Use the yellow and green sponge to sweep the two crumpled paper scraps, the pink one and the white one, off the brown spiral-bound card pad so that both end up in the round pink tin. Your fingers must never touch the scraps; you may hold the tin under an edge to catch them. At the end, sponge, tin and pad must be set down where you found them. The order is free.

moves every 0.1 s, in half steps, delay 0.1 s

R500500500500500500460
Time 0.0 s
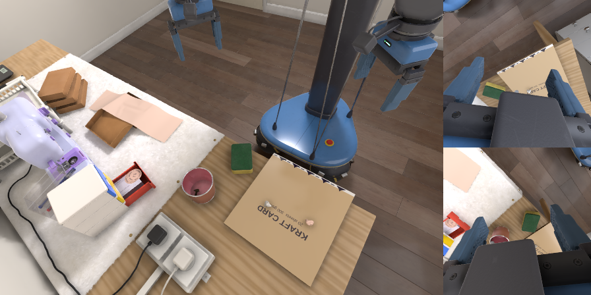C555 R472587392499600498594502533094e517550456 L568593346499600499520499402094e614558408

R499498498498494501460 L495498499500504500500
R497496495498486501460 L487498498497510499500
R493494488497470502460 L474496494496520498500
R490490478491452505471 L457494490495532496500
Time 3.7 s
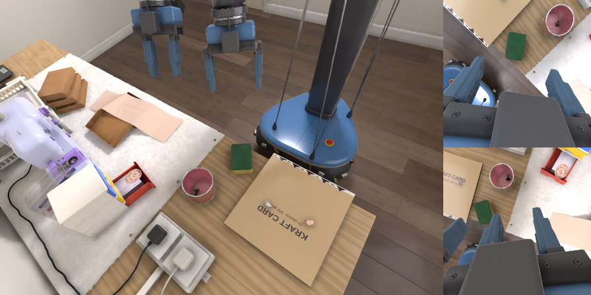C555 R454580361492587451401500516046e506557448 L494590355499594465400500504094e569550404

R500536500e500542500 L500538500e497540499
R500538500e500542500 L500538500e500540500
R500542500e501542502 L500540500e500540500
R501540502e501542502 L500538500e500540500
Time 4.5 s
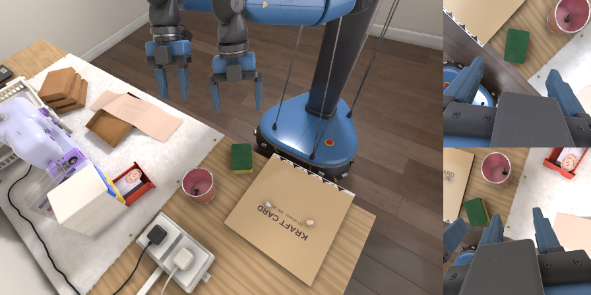C555 R454598361492587451401500516046e506575448 L494608355498593465400500504094e568568404

R500542500e501542502 L500542500e500542500
R500540500e501542502 L500540500e500540500
R500538500e501540502 L501538502e500540500
R503538501e501540502 L501540502e500540500
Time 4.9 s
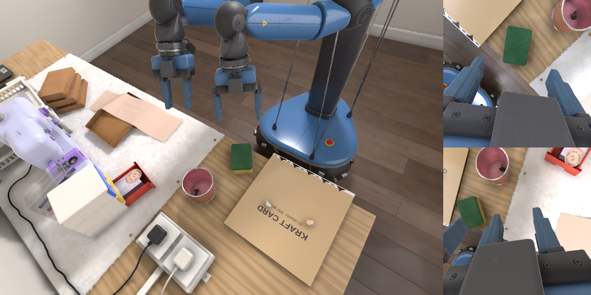C555 R454608361492587451401500516046e506586448 L494618355498593465400500504094e568580404

R503536501e500540500 L500538500e500538500
R500538500e500540500 L500538500e500538500
R500540500e500540500 L500538500e500540500
R500538500e500542500 L500538500e500540500
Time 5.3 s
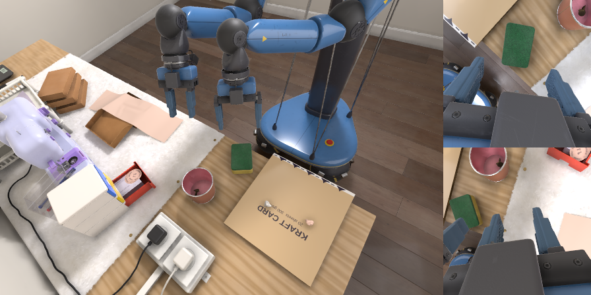C555 R455616361492587451401500516046e506593448 L494625355498593465400500504094e568586404

R500532500e499540498 L500532500e499540498
R500524500e499536498 L500524500e497536499
R500514500e499522498 L503514501e499522498
L503506501
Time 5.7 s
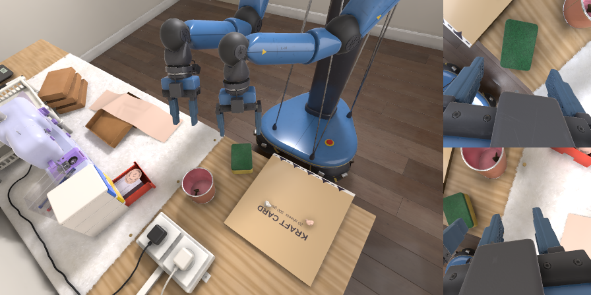C555 R454623361492587451401500516046e506601448 L494633355498593465400500504094e568595404

hold
R501502502
hold
hold
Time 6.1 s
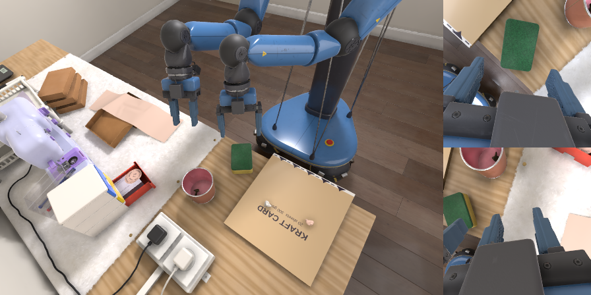C555 R454624361492587451401500516046e506602448 L494633355498593464400500504094e568596404

L499508491500500500496
L499520482
L499536466
L499550454500498500500
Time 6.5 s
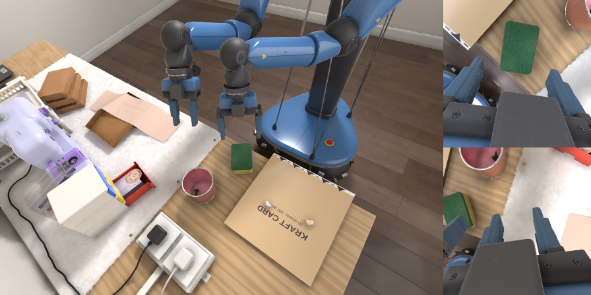C555 R454624361492587451401500516046e506602448 L494635353498593465400500504094e568595403

L498556457
L497554467500498500500
L501548481
L500538493
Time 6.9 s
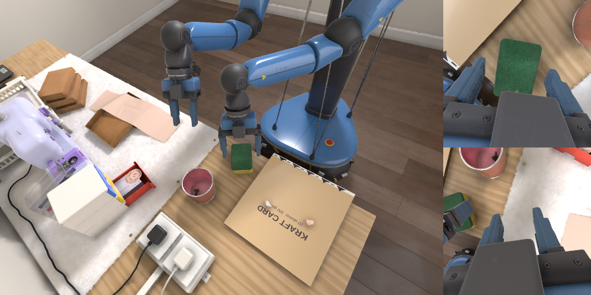C555 R454624361492587451401500516046e506602448 L494647344500594465400501502090e567592398

L501524497
L499510498
L500504500
hold
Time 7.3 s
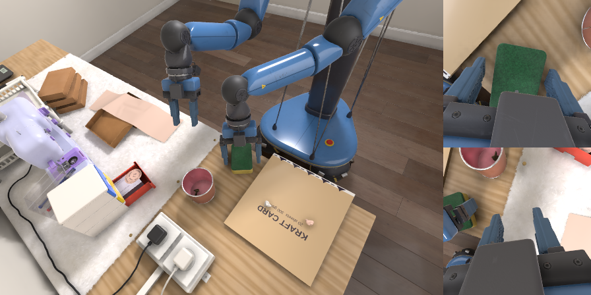C555 R454624361492587451401500516046e506602448 L493653343500594465400500502090e566591397

L500500500500500500460
L500500500500500500460
L500500500500500500460
hold
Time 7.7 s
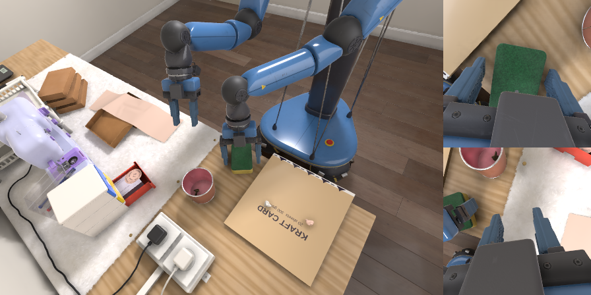C555 R454624361492587451401500516046e506602448 L493653343500594465400500502090e566591397

L501498502500500500460
hold
hold
hold
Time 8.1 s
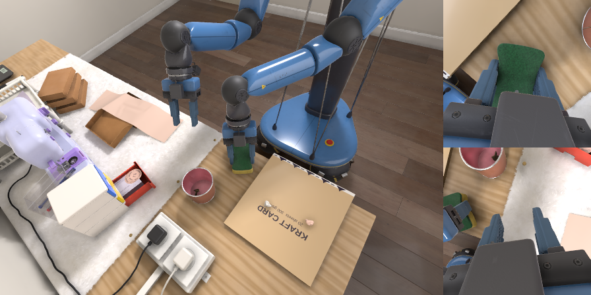C555 R454624361492587451401500516046e506602448 L493653343499594465400500502049e566592398

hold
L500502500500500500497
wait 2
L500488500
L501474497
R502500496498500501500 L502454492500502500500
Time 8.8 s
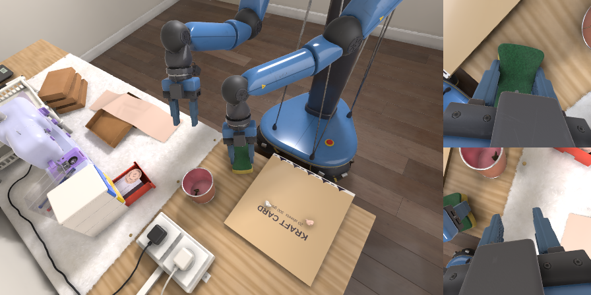C555 R454624361492587451401500516046e506602448 L494652343500594465400500502048e566592398

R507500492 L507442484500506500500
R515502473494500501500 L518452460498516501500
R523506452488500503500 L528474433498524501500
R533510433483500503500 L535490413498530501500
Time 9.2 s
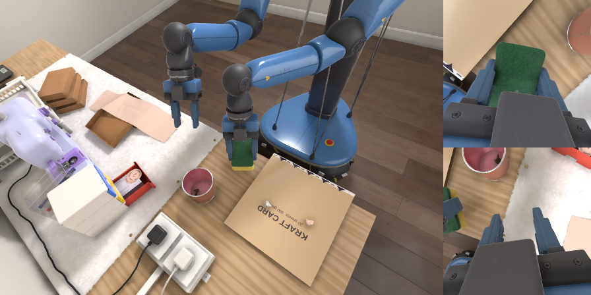C555 R456624358492585449401500516046e507602447 L495642339497593464400500508061e568593396

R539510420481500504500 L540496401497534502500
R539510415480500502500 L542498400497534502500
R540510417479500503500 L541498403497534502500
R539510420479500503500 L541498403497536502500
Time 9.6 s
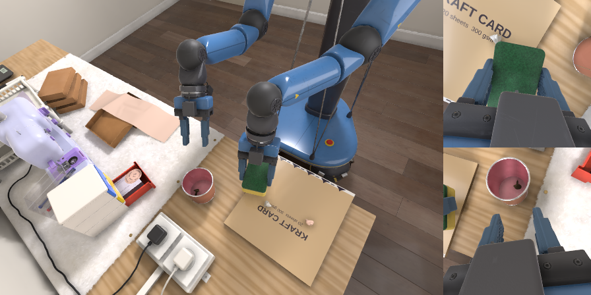C555 R463627341490578438401500516046e511601443 L503641318487593465405499532064e575593387

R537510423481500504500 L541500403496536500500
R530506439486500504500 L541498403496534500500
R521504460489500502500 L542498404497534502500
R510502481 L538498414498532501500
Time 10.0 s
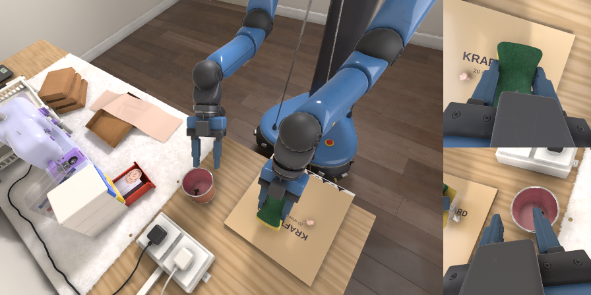C555 R471629325488569428401500516046e514599438 L512641296477592467417500556048e580589375

L530498427498528501500
R498498501498500501500 L520496454498518501500
R499498503 L510498478498508501500
hold
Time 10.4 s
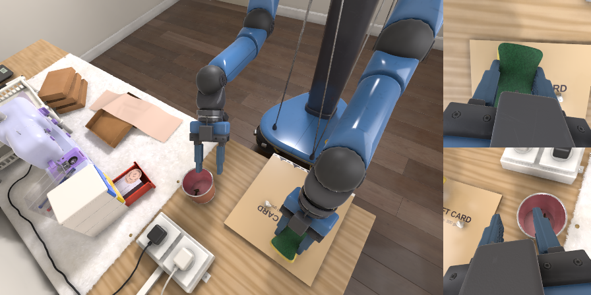C555 R472629322488567427401500516046e514598437 L519641280470591471430500572048e582577362

L500498500
hold
L500498500
R499500498
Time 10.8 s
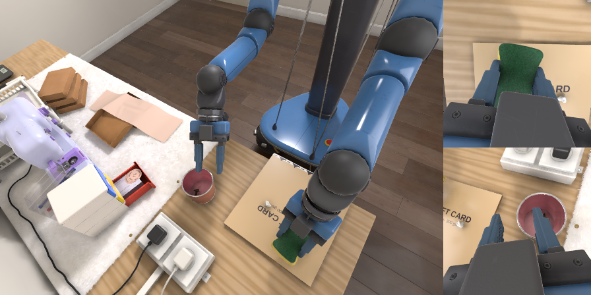C555 R472629323488567426401500516046e515599437 L519641280470591471431500572048e582577362

R498506492
R498514485
R498528476
R495540471
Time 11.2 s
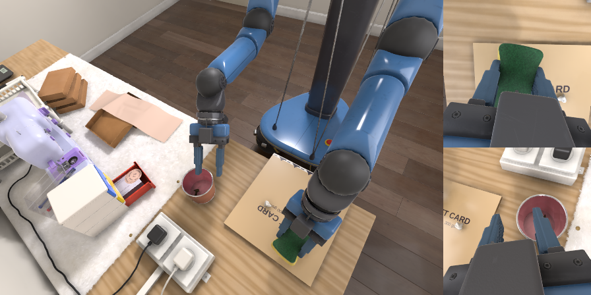C555 R472631321488567426401500516046e514597436 L519641280470591471431500572048e582577362

R494544478
R498542489
R500534496
R499522498
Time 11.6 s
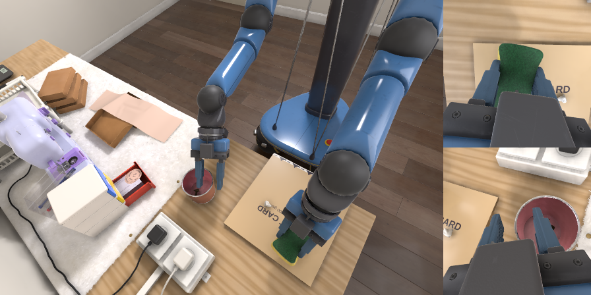C555 R471640316488567426401500516046e512592431 L519641279470591471431500572048e582577362

R500512500
hold
R500500500
R500500500500500500460
R500498500500500500460
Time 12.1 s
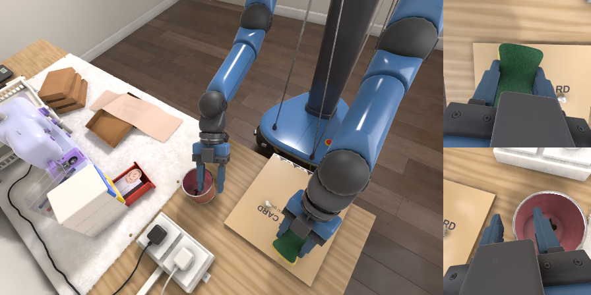C555 R471644316488567426401500516046e512591430 L519641280470591471431500572048e582577362

R500498500500500500460
hold
R500498500500500500468
hold
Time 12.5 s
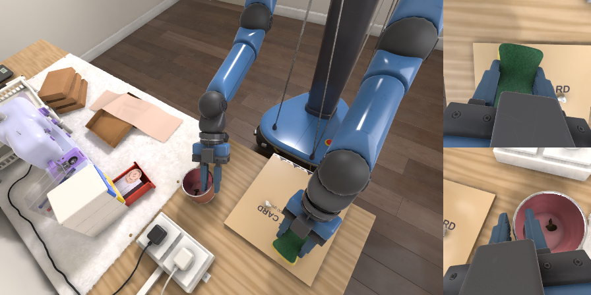C555 R471644316488567426401500516017e512591430 L519641280470591471431500572048e582577362

hold
hold
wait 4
R501498502
hold
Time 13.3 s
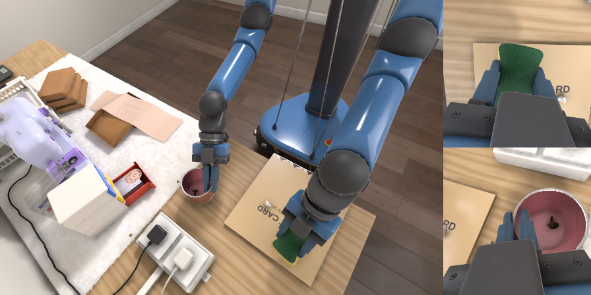C555 R471644316488567426401500516011e512591430 L519641280470591471431500572048e582577362

hold
hold
R501488502
R503474505
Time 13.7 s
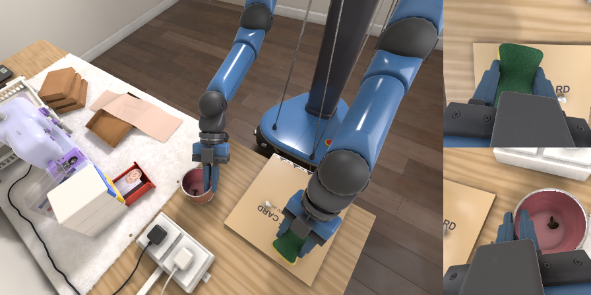C555 R471643316488567426401500516011e512591430 L519641280470591471431500572048e582577362

R511460512
R521452520500498500500
R542460536500492500500
R562476552500488500500
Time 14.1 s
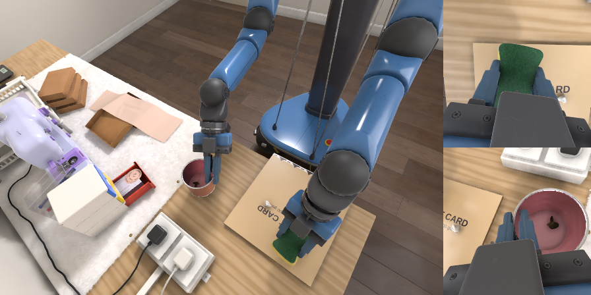C555 R474634319489567426401500515011e514596434 L519641279470591471431500572048e582577362

R575492563500486500500
R584498569500484500500
R588502572500482500500
R588504572500482500500
